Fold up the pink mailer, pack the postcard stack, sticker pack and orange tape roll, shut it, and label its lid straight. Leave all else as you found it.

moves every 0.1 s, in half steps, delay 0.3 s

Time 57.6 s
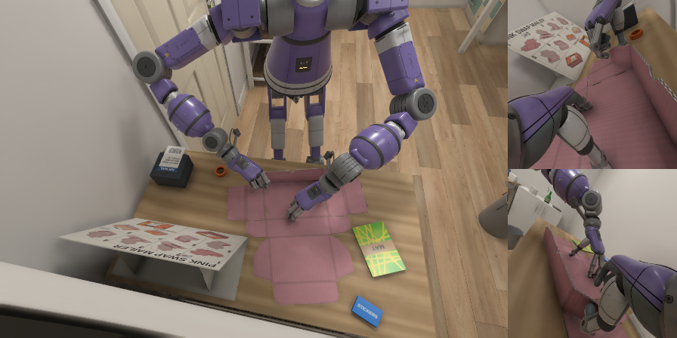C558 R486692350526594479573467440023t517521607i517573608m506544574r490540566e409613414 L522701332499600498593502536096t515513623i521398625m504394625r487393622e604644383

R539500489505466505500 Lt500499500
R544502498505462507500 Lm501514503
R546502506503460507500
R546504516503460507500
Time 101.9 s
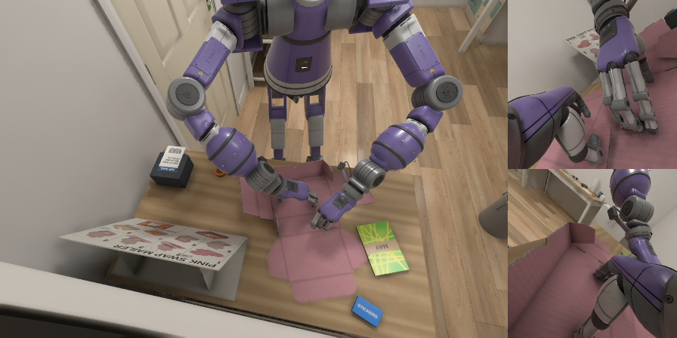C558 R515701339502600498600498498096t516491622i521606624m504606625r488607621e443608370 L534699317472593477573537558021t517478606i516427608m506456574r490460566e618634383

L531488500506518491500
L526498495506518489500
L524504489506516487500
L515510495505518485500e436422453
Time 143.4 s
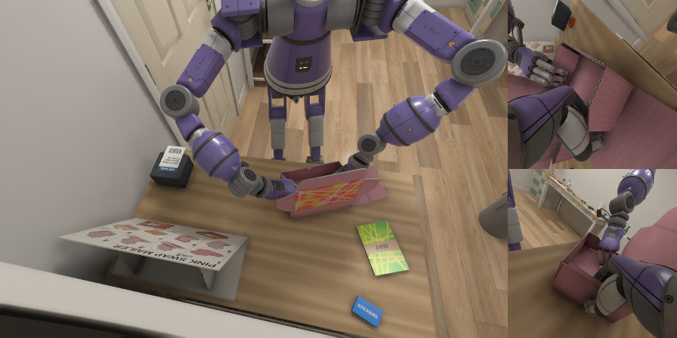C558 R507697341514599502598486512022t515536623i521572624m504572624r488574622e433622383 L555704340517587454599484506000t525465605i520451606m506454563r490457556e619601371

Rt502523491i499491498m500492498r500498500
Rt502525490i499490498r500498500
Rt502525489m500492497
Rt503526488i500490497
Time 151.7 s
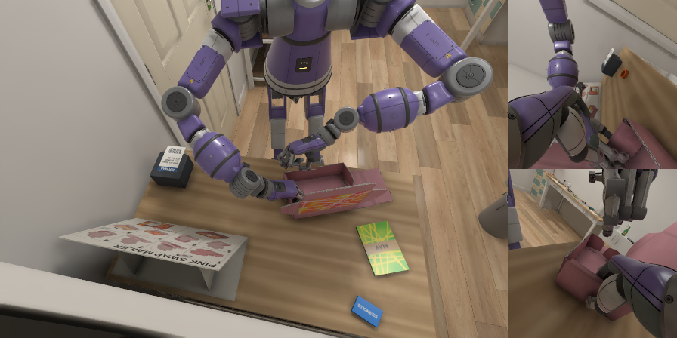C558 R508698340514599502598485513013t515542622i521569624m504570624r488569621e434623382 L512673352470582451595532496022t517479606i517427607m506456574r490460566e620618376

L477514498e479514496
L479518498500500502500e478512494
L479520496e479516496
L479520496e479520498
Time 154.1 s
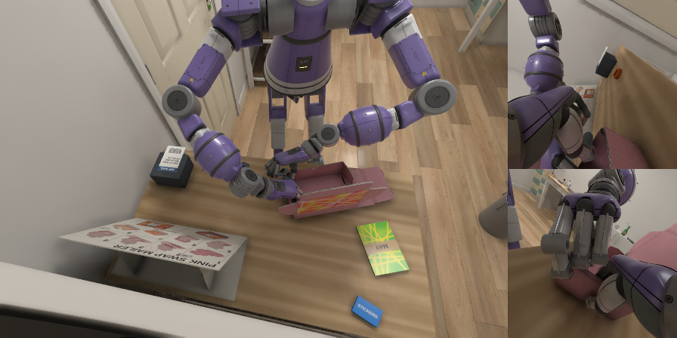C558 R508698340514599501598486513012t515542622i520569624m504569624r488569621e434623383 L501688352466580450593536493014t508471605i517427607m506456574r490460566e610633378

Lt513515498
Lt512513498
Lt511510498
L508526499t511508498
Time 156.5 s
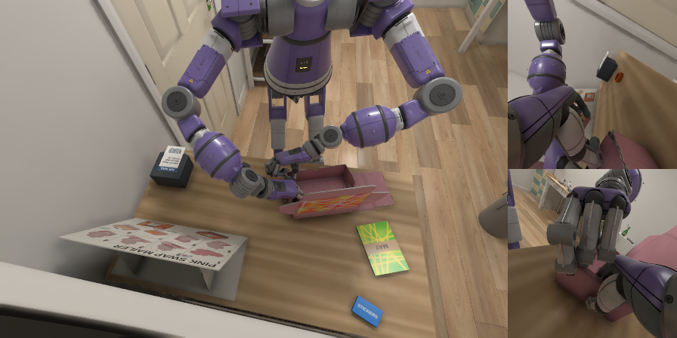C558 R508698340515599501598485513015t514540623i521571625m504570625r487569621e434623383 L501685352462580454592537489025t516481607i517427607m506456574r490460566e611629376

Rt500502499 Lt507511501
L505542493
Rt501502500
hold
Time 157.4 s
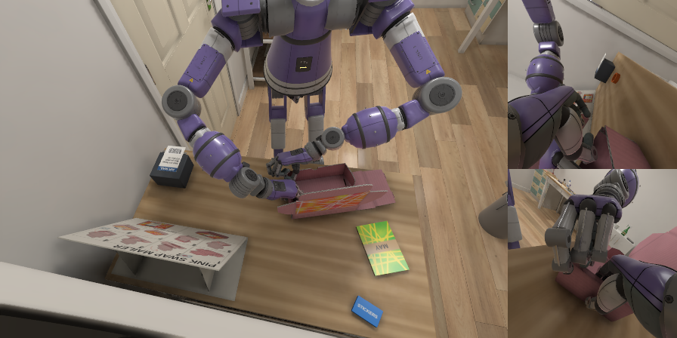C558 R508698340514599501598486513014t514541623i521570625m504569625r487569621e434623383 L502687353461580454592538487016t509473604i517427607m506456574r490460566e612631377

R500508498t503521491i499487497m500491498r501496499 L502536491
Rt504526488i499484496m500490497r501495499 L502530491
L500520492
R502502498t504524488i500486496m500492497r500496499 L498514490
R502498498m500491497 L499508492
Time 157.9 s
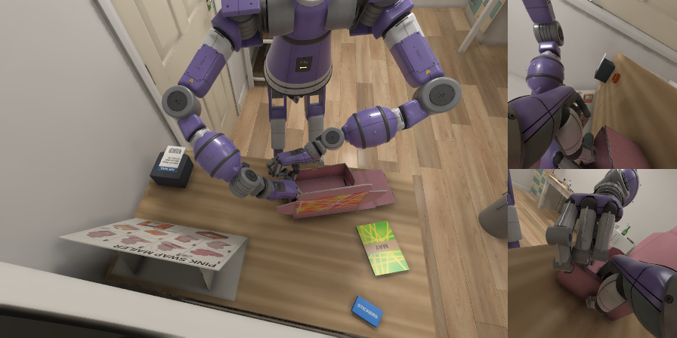C558 R508698340514599501598486513008t515544622i521567624m504567624r488566621e434623383 L502687353461580454592538487016t509473604i517427607m506456574r490460566e612631377

Ri499485495 L499504494
Rr500496499 L499500494
L500502498
L502504500t505507500
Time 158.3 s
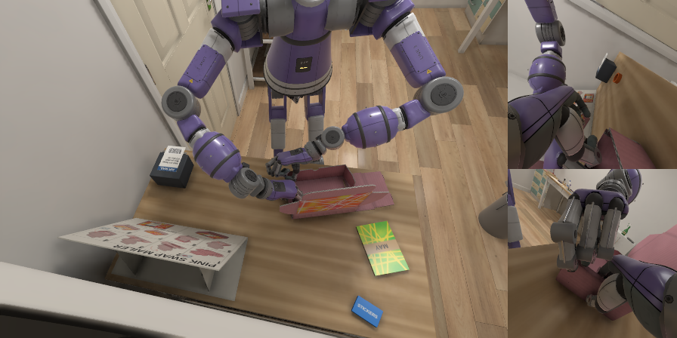C558 R508698340514599501598486513007t515544622i521567624m503566624r488566621e434623383 L501686352461580455592538488022t514479606i517427607m506456574r490460566e612630376

R502498500
hold
hold
hold
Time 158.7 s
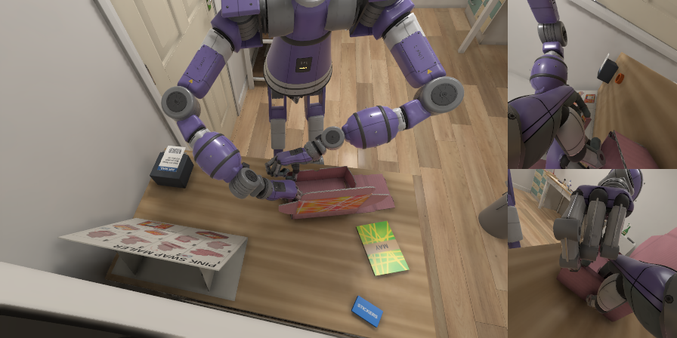C558 R508698340514599501598486513007t515544622i520567624m503566624r487565621e434623383 L501685351460580455591539488027t517484607i517427607m506456574r490460566e612629376

L506522501
L510534500
L513546502
L512552500t505507500
L509550496t505510501
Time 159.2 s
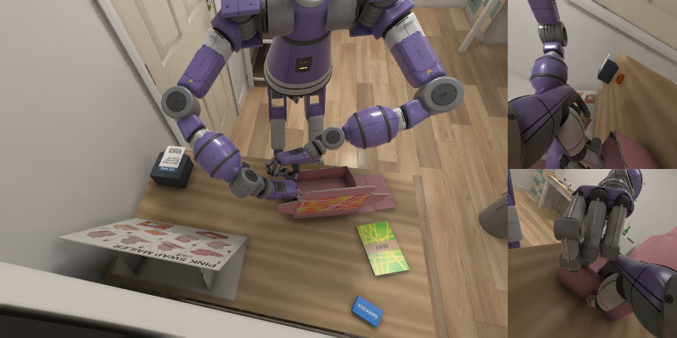C558 R508698340514599501598486513007t515544622i520567624m503566624r487565621e434623383 L501685352460580455591539487025t516482607i517427607m506456574r490460566e612630377

Lt509513502
hold
hold
hold
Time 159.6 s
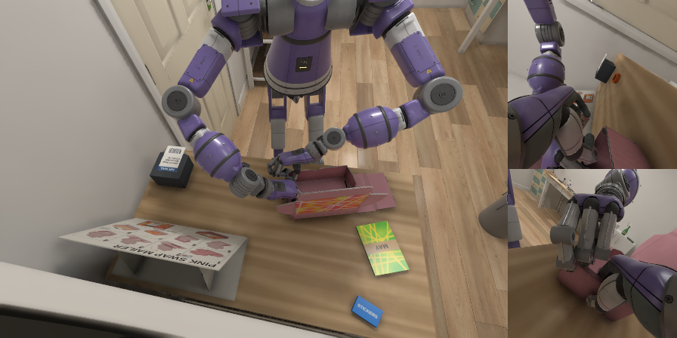C558 R508698340514599500598486513007t515544622i520566624m503565624r487565621e434623383 L502688353460580455592538487016t509473604i517427607m506456574r490460566e613631378

L500518492
L498498490
L499480492
L511468496
Rt503521489i500485495m501492497r500497499 L545466504t504506499
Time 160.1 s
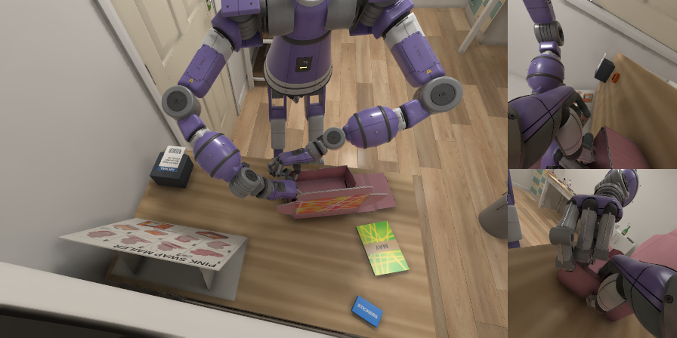C558 R508698340514599501598486513007t515544622i520566624m503565624r487565621e434623383 L503687353461580454592537488017t510474604i517427607m506456574r490460566e613630377

L578474506t500499499
L598488504t498494499
L597500498t497493499
L600506493500502500500
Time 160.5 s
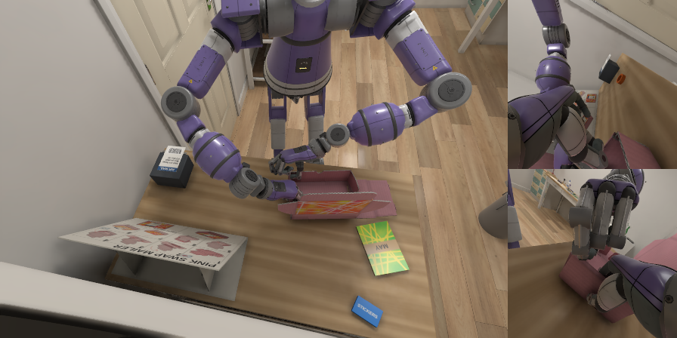C558 R508698340514599501598486513003t515547621i520566624m504564624r487563620e434623383 L508681352460580455591539488030t520487608i517427607m506456574r490460566e621624380

L598510492500504500500
L600512489500504500500
L599512487502504500500
L599512487502504500500
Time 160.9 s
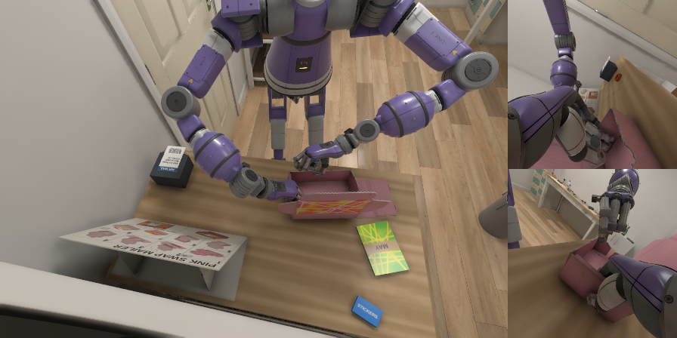C558 R508698340514599501598486513003t515547621i521566624m504564624r487563620e434623383 L529680352459580455591539487023t517480606i517427607m506456574r490460566e636618391

L592510489500504500500
L562508492
L520504498
hold
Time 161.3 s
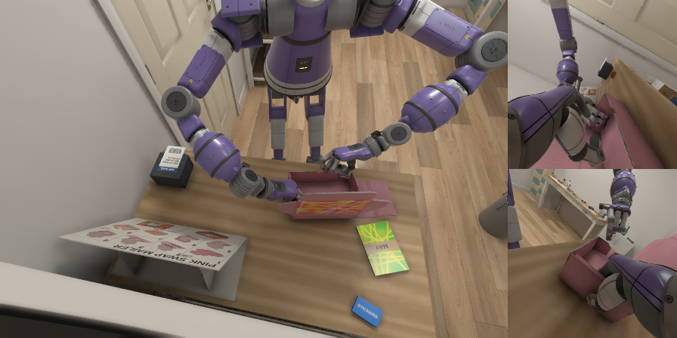C558 R508698340514599501598486513003t515547621i521566624m504564624r487563620e434623383 L547682350458580457591539485023t517479606i517427607m506456574r490460566e643614398

hold
hold
hold
L498500502
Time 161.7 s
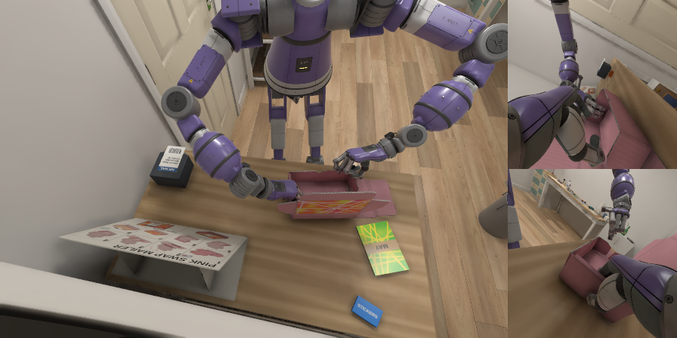C558 R508698340514599501598486513003t515547621i521566624m504564624r487563620e434623383 L555683349458580457590539484023t517479606i517427607m506456574r490460566e645613402

Rt502521490i500484495r500499500
L500500502
hold
hold
L505508493500504498500e495506497
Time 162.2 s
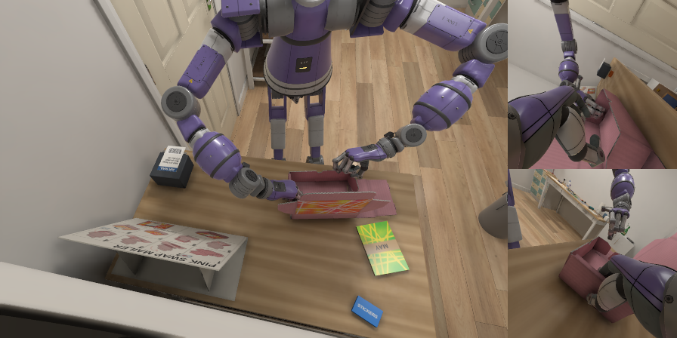C558 R508698340514599501598486513003t515547622i521566624m504564624r487563620e434623383 L555683349458580457591539484023t517479606i517427607m506456574r490460566e645613402

L508518488499510496500
L508526488499510496500
Rt501521489i499483494m500491496r501498500 L506528489500506498500
L499524492
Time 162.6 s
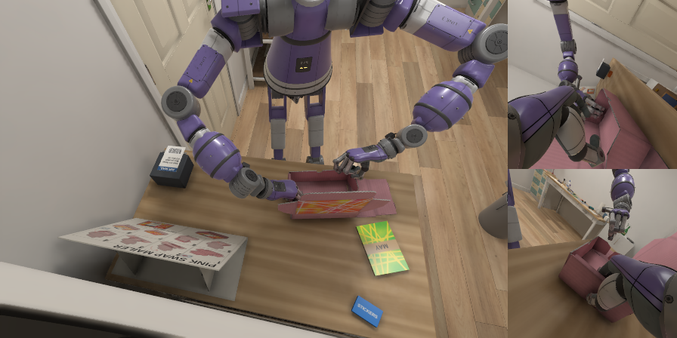C558 R508698340514599501598486513003t515547622i521566624m504564624r487563621e434623383 L556684348457580458590538481023t517479606i517427607m506456574r490460566e644613401

L493522495
L489524498500500500500
L489526498
Rr500497499
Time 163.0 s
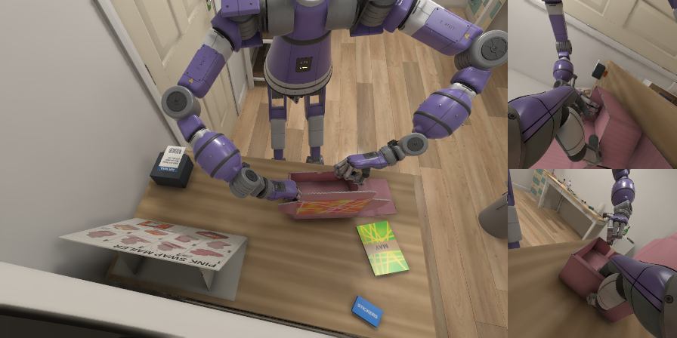C558 R508698340514599501598486513003t515547622i521566624m503564624r488563621e434623383 L556688346457580459590537478022t515478606i517427607m506456574r490460566e643615399

L496512503
L499492506t509504502
L500472502t510504502
L501464475t508503501
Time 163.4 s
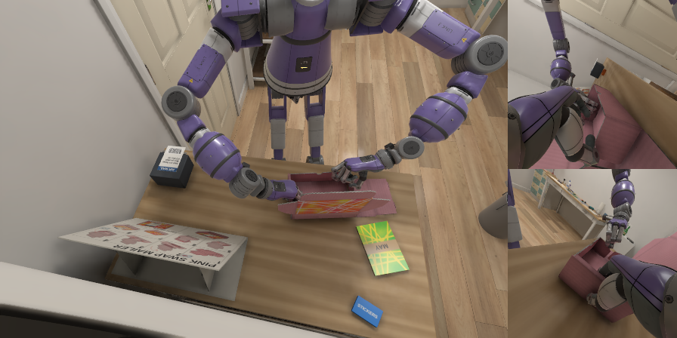C558 R508698340514599501598486513003t515547622i520566624m503564624r488563621e434623383 L554691345458580458591536478020t510476605i517427607m506456574r490460566e641617397

L500474447t501500500
L499490429t497499499
L498500427
L499516451
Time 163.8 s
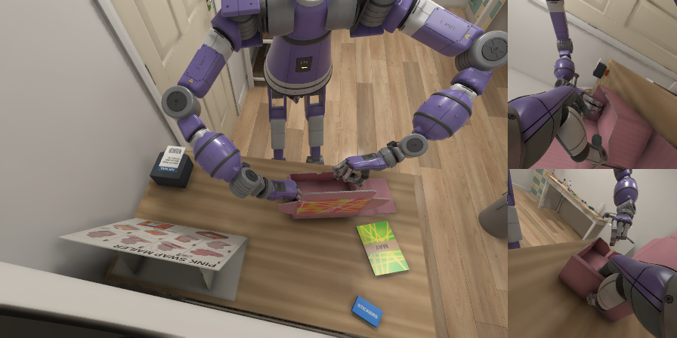C558 R508698340514599501598486513003t515547622i520566624m503564624r488563621e434623383 L555686342457580459590537478024t521480607i517427607m506456574r490460566e642614397

L499530482
L500536502t499500500
L503538506
L503534504t502506503
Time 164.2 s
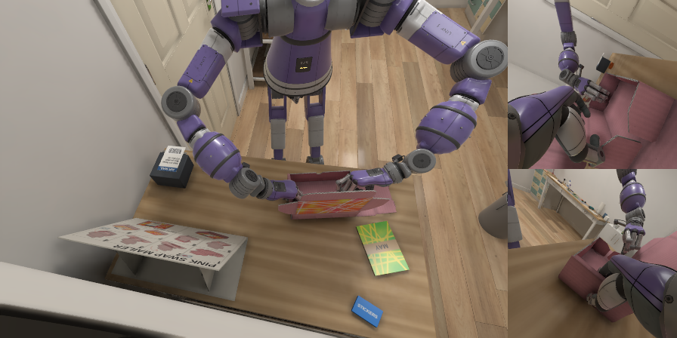C558 R508698340514599501598486513003t515547622i520566624m503564624r488563621e434623383 L554687330456580459590538478020t516477605i517427607m506456574r490460566e635616389

Lt503509504
Lt504512505
Lt505514505
Lt506516505
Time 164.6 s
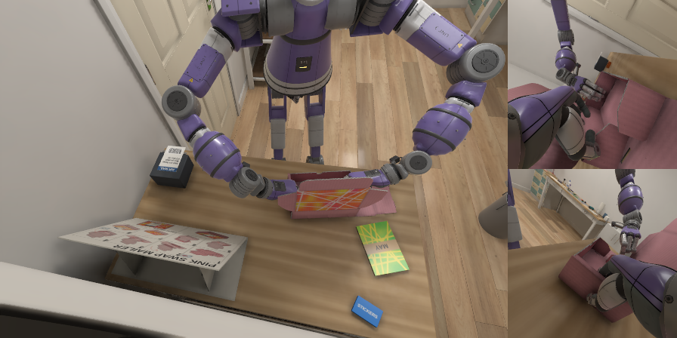C558 R508698340514599501598486513003t515547622i520566624m503564624r488563621e434623383 L554690331457580458590537478013t514470603i517427607m506456574r490460566e635618390

Lt506518505
Lt507519505
Lt507519504
Lt507519503
Lt508520502
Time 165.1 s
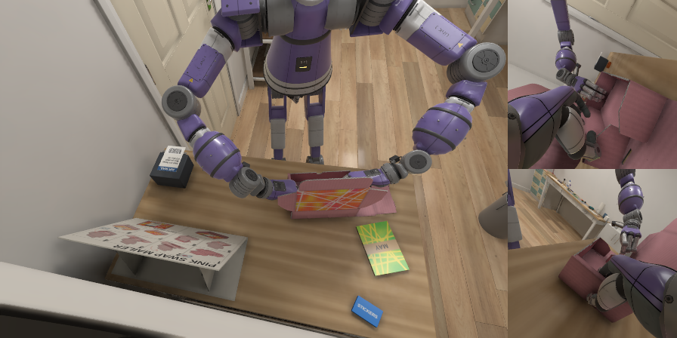C558 R508698340514599501598486513003t515547622i520566624m503564624r488563621e434623383 L554689332457580458590537478016t515472605i517427607m506456574r490460566e635618390

Lt508520502
Lt509519501
Lt509519500
Lt508517500
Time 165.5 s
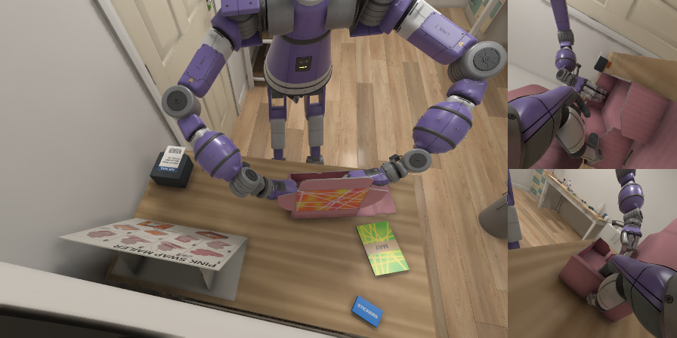C558 R508698340514599501598486513003t515547622i520566624m503564624r488563621e434623383 L554688332458580458591536478020t516477607i517427607m506456574r490460566e635617390

Lt507515500
Lt507513499
Lt506512499
Lt506510499
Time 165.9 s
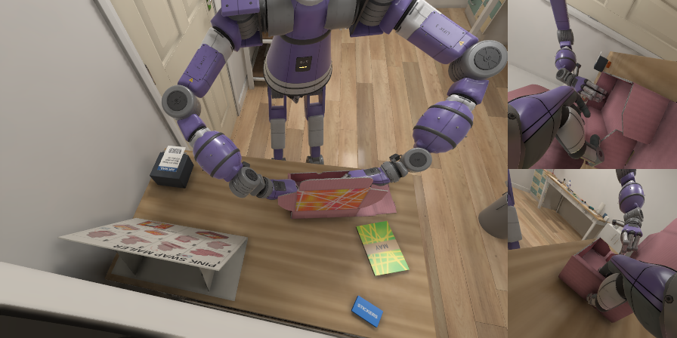C558 R508698340514599501598486513003t515547622i520566624m503564624r488563621e434623383 L554688332459581458591535478022t517479608i517427607m506456574r490460566e636616390

L503528495
L504504499t505511500
L501482508
L485468529t504508500
L463460552t500502499
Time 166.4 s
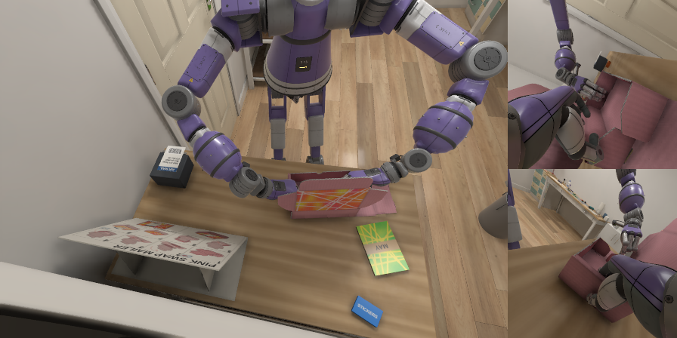C558 R508698340514599501598486513003t515547622i520566624m503564624r488563621e434623383 L554688331459581458591535478020t516477606i517427607m506456574r490460566e635617390

L445468565t497495499
L429478564t496493499
L415490548t497494499
L404496530
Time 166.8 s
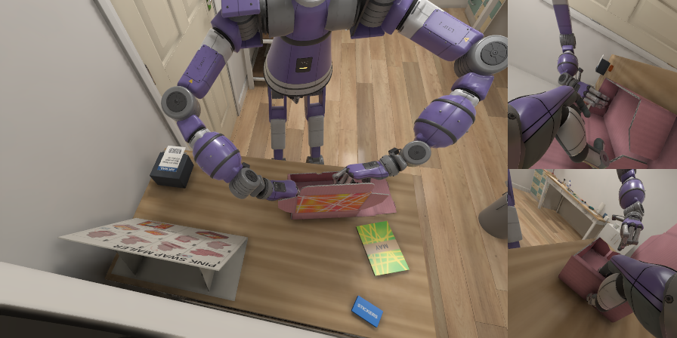C558 R508698340514599501598486513003t515547622i520566624m503564624r488563621e434623383 L551683337458581459591537478030t521487608i517427607m506456574r490460566e638613392

L400498523t499498500
L400498521
L400498523
L400502523
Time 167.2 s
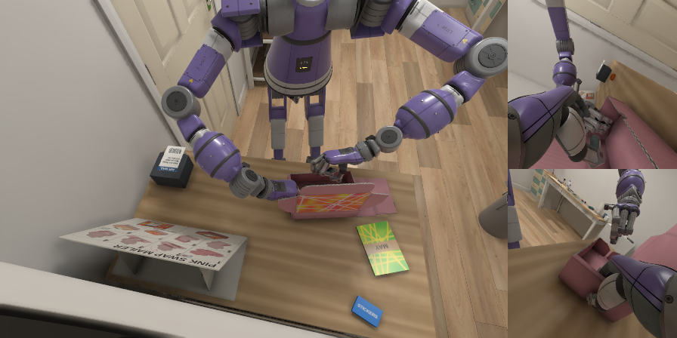C558 R508698340514599501598486513003t515547622i520566624m503564624r488563621e434623383 L531680347457580459590537478023t517480606i517427607m506456574r490460566e632614384

L414510518
L431522513
Rt502521490i500483494m501492497r500498499 L459532508
L482536503
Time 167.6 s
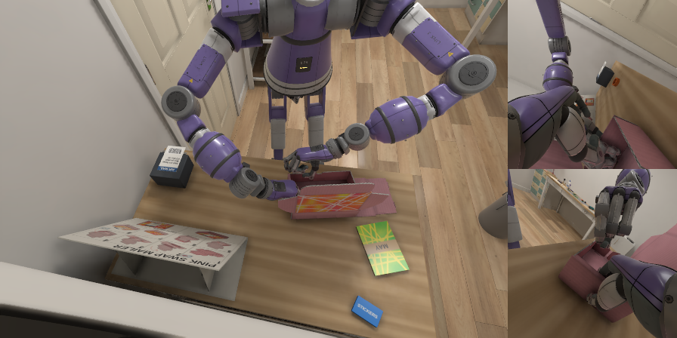C558 R508698340514599501598486513003t515547622i520566624m503564624r488563621e434623383 L513679351457580459590537478022t516479607i517427607m506456574r490460566e621617376

L498534500
L504532499
Rt502523488i500483494m501491497r500498500 L506538499t502502501
L506542499t504505503
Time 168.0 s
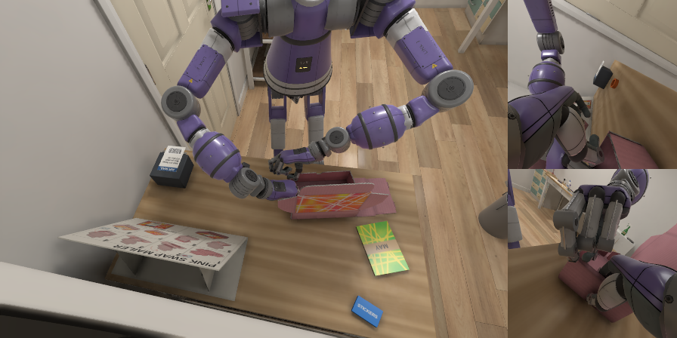C558 R508698340514599501598486513004t515546623i521565624m504564624r488563621e434623383 L503686353457580459590537478021t515478606i517427607m506456574r490460566e612624374

L506538499t505509504
L506532497t507513506
Lt509517507
Lt510520507
